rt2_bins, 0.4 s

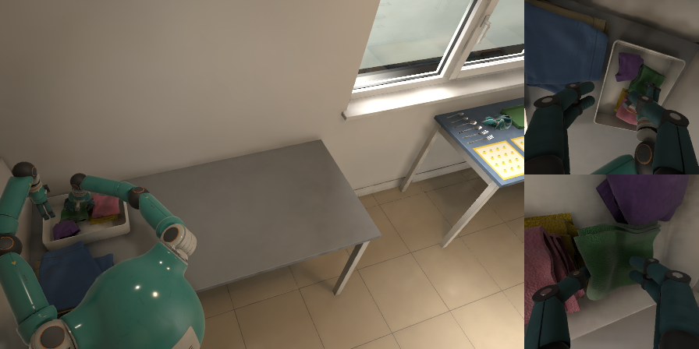R 684 -126 59, 26 16 -95, 55 78 28, 51, tips 0 -35 145, 12 33 146, -12 33 147. L 574 2 285, 0 2 -100, 96 -28 0, 48, tips 0 33 146, 12 -32 147, -12 -32 147. Base. Camera -582 118 1567, 40 -52 -76, -74 -67 7

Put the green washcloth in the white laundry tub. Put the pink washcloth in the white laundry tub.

0 128 128 129 123 132 128 155 128 128 128 128 128 128 128 128 128 128 128 128 128 128 128 158 128 128 128 128 128 128 128 128 128 128 128 128
